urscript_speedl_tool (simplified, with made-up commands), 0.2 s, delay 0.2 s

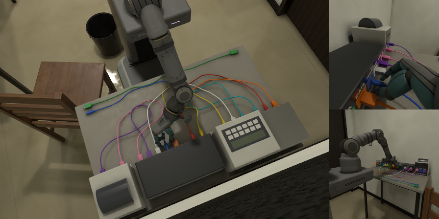R -42 923 202, 19 76 -62, -97 4 -26, 10, tips 12 23 104, 13 55 105, 6 38 56. Base. Camera 974, -5 94 35, 100 5 0

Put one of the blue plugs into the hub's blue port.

speedl(in_tool([-0.022, 0.012, -0.033, 0.58, 0.01, 0.14]), a=5)
rq_move(217)
set_thumb([0.000, 0.000, 0.000])
set_index([0.000, 0.000, 0.000])
set_middle([0.002, 0.001, 0.005])
set_base([0.000, 0.000, 0.00])
